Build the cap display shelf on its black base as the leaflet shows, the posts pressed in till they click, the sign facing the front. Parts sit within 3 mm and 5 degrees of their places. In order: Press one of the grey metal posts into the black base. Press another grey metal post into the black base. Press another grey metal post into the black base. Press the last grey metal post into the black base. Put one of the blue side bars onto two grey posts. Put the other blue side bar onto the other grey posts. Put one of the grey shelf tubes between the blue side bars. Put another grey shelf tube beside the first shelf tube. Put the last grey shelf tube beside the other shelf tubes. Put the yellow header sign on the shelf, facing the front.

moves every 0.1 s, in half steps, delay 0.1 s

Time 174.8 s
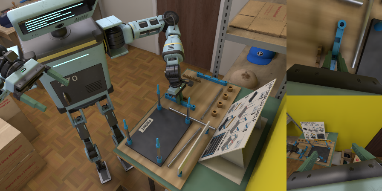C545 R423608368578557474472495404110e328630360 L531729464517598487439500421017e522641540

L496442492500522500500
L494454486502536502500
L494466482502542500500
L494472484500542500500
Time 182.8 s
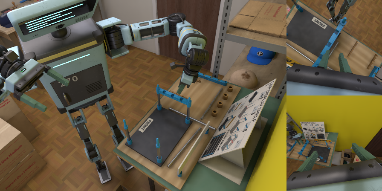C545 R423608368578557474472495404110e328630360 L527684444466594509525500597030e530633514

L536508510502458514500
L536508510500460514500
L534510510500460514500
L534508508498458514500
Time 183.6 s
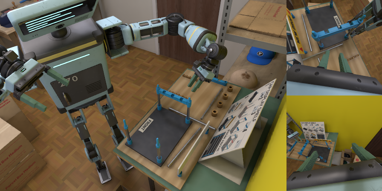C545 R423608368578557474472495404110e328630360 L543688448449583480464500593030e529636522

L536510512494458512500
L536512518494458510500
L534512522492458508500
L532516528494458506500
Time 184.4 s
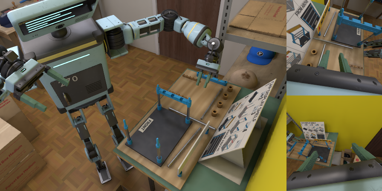C545 R423608368578557474472495404110e328630360 L557694458465574443415500552030e522639540

L524522548498456500500
L524526552498456500500
L524524554498456500500
L524524556498456500500
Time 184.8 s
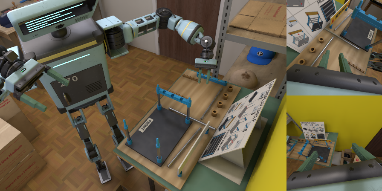C545 R423608368578557474472495404110e328630360 L562699469485573433402500522030e514641553

L524524556498456500500
L524526556498456500500
L526526556500456500500e462502536
L526524558500456500500e468500530
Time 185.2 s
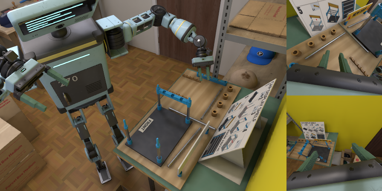C545 R423608368578557474472495404110e328630360 L568704481508572431401500489030e506640562

L524524558498458500500
L524524560498458498500
L524526560500456498500
L524524558498456500500
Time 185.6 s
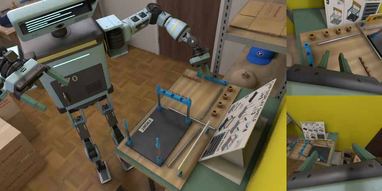C545 R423608368578557474472495404110e328630360 L573710494530571436410500457030e499639568

L522524558498456500500
L522524560500456498500
L522524560500458498500
L518520550500464500500
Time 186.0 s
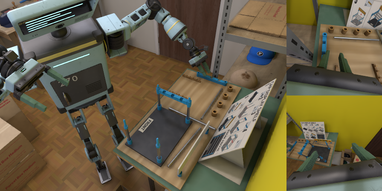C545 R423608368578557474472495404110e328630360 L578715507549570449428500430030e498632569

L514516536500474500500
L508510520500486500500
L504504508
hold
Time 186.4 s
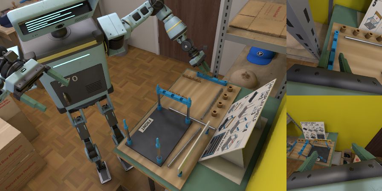C545 R423608368578557474472495404110e328630360 L581718514557570457441499419030e502625564

hold
hold
L504518498
L508536494
L512542492500500498500
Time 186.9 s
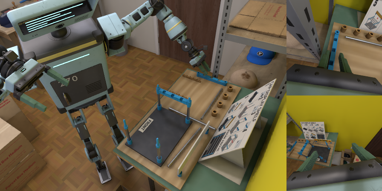C545 R423608368578557474472495404110e328629360 L581719514557570457441499420030e503626564

L510540492
L506528496
L504514498
L502506500
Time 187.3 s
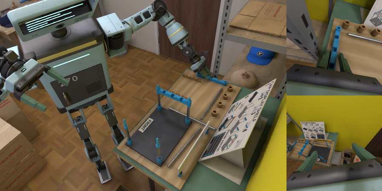C545 R423608368578557474472495404110e328630360 L583727512557570457441500420030e506633562

hold
hold
L500500500500500500470
hold
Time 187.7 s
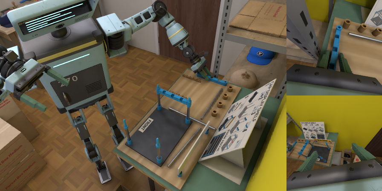C545 R423608368578557474472495404110e328630360 L583728512557570457441500419030e506634562

hold
hold
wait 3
Le496504504
hold
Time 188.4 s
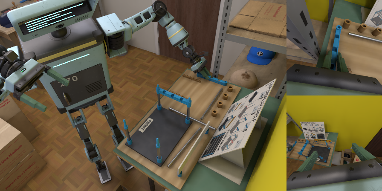C545 R423608368578557474472495404110e328630360 L583728512557570457441500419017e506634562

Le496506504
hold
Le496504504
hold
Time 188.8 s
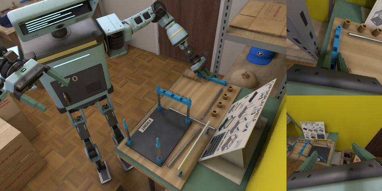C545 R423608368578557474472495404110e328630360 L583728512557570457441500419017e505635563

hold
Le498504502
hold
hold
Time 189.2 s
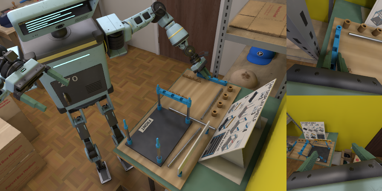C545 R423608368578557474472495404110e328630360 L583728512557570457441500419017e505636564

Le496502504
hold
hold
L500502500e498504502
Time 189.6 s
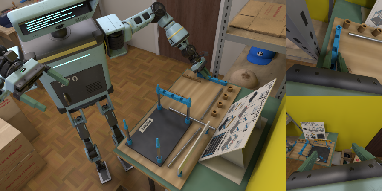C545 R423608368578557474472495404110e328630360 L583728512558570457441499419017e504636564

L498486498e496490504
L496458494e496462502
L486438476e494442500
L472434448e496444496
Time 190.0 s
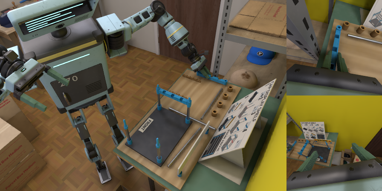C545 R423608368578557474472495404110e328629360 L583724512558570457441500419017e504633564

L462434428e496450494
L456440420e498462494
L456446418e500472492
L456446416e504480490
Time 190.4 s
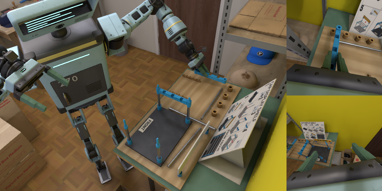C545 R423608368578557474472495404110e328630360 L575710498558570458441500419017e503622563

L454446416e508484486
L454444416e512490486
L452448416e516498484
L454446416e520506482
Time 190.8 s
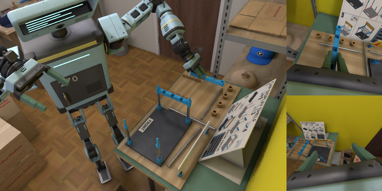C545 R423608368578557474472495404110e328630360 L565698480558570458441500420017e504618561

L454446418e526514476
L454444418e530522474
L454448418
L450452416500500502500
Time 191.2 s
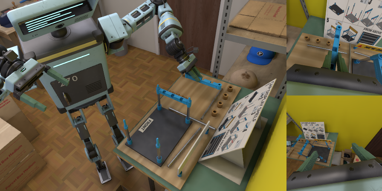C545 R423608368578557474472495404110e328629360 L555686462558570458441500420017e510621556

L446452416
L440458418500502500500
L436464420
L430470422
